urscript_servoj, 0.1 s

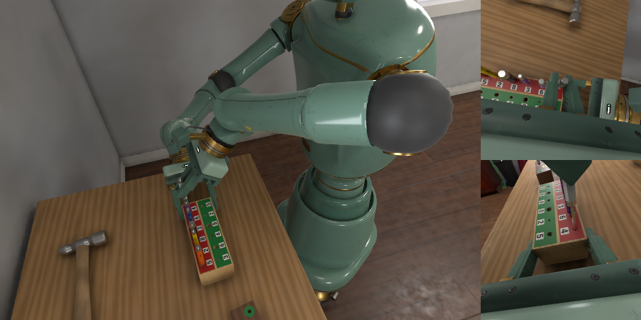R joints 70 1 -65 69 -96 53 -66, 534 202 33, -4 92 -39, 100 4 0, 70. L joints -33 139 45 124 -131 65 -106, 558 210 125, 63 2 -78, 4 -100 0, 9. Torso joints 234. Camera 540 654 620, -17 -69 -70, -96 28 -4
servoj([1.2286, 0.0189, -1.1363, 1.2012, -1.6688, 0.9265, -1.1588]) # right
rq_move(93) # right
servoj([-0.5845, 2.4271, 0.7800, 2.1711, -2.2941, 1.1298, -1.8467]) # left
rq_move(234) # left
set_torso([0.234])

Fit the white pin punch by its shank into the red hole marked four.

servoj([1.2294, 0.0200, -1.1370, 1.2035, -1.6698, 0.9268, -1.1568]) # right
rq_move(116) # right
servoj([-0.5943, 2.4290, 0.7755, 2.1741, -2.3104, 1.1270, -1.8325]) # left
rq_move(254) # left
